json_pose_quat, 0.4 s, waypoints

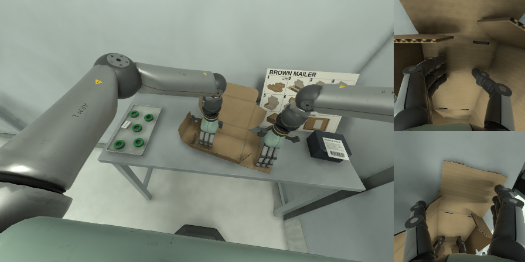R 518 -235 41, 5 13 -99, -100 -2 -5, 126, tips 0 -78 144, 23 74 147, 0 74 146, -23 74 147. L 568 -2 21, -1 -2 -100, 97 -26 0, 50, tips 0 34 145, 23 -33 146, 0 -33 147, -23 -33 147. Base. Camera 126 8 620, 62 7 -78, 12 -99 0
{"right": {"position": [0.518, -0.235, 0.041], "rotation": [0.062, -0.715, 0.696, 0.026], "gripper": 0.126, "thumb": [0.000, -0.078, 0.144], "index": [0.023, 0.074, 0.147], "middle": [0.000, 0.074, 0.146], "ring": [-0.023, 0.074, 0.147]}, "left": {"position": [0.568, -0.002, 0.021], "rotation": [0.005, 0.794, 0.607, -0.009], "gripper": 0.050, "thumb": [0.000, 0.034, 0.145], "index": [0.023, -0.033, 0.146], "middle": [0.000, -0.033, 0.147], "ring": [-0.023, -0.033, 0.147]}, "base": [0.000, 0.000, 0.000]}

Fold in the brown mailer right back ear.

{"right": {"position": [0.488, -0.210, 0.038], "rotation": [0.065, -0.754, 0.653, 0.026], "thumb": [0.000, -0.075, 0.145], "index": [0.023, 0.074, 0.146], "ring": [-0.023, 0.075, 0.147]}, "left": {"position": [0.568, -0.001, 0.003], "rotation": [0.013, 0.795, 0.606, -0.016], "gripper": 0.058, "thumb": [0.000, 0.040, 0.147], "index": [0.023, -0.034, 0.149], "middle": [0.000, -0.035, 0.147]}}
